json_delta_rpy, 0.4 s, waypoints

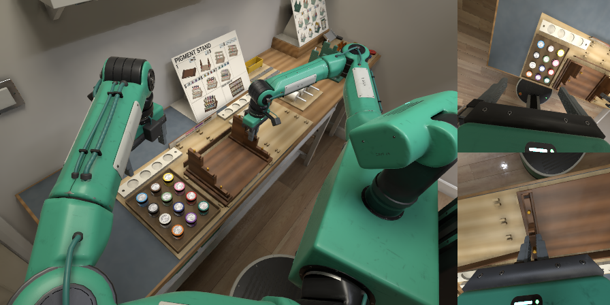R 446 -332 99, 0 0 -100, 20 98 0, 11. L 561 111 342, 0 0 -100, 0 -100 0, 110. Camera 217 407 832, 27 -62 -74, -87 -48 8

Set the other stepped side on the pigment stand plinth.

{"right": {"position": {"x": 0.3, "y": -0.3, "z": -4.5}, "rotation": {"roll": -0.1, "pitch": -0.1, "yaw": -0.1}, "grip": 0.00}, "left": {"position": {"x": -0.1, "y": 0.2, "z": 0.0}, "rotation": {"roll": -0.1, "pitch": -0.1, "yaw": 0.0}}}
